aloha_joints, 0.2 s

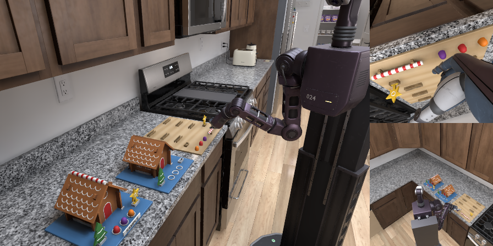R joints -14 -6 45 133 -24 -81 -101, 182 -474 1026, -31 -93 -20, 54 0 -84, 59, tips 13 -11 103, 13 85 105, 5 36 62, -8 34 56, -18 33 50. Torso joints 844. Base. Camera 995 409 1544, -53 -75 -41, -81 58 -1
[-0.242, -0.101, 0.781, 2.323, -0.421, -1.412, -1.761, 0.73, 0.013, -0.011, 0.103, 0.013, 0.085, 0.105, 0.005, 0.036, 0.062, -0.008, 0.034, 0.056, -0.018, 0.033, 0.050, 0.844, 0.000, 0.000, 0.000]

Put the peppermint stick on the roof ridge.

[-0.201, -0.141, 0.821, 2.323, -0.429, -1.384, -1.820, 0.73, 0.013, -0.011, 0.103, 0.013, 0.087, 0.104, 0.005, 0.036, 0.062, -0.008, 0.034, 0.056, -0.018, 0.032, 0.051, 0.844, 0.000, 0.000, 0.000]
